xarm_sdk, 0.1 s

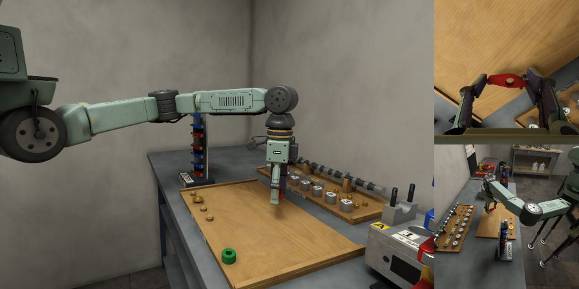R 678 -320 74, 0 0 -100, 93 37 0, 76. Base. Camera 138 -583 327, 73 65 -21, 66 -75 0
arm.set_servo_cartesian([678.1, -320.4, 74.4, 180.0, 0.2, 111.5])
arm.set_gripper_position(536)
base.move(0.0, 0.0, 0.0)

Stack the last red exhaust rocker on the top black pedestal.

arm.set_servo_cartesian([680.0, -302.1, 133.9, 180.0, 0.2, 115.0])
arm.set_gripper_position(507)
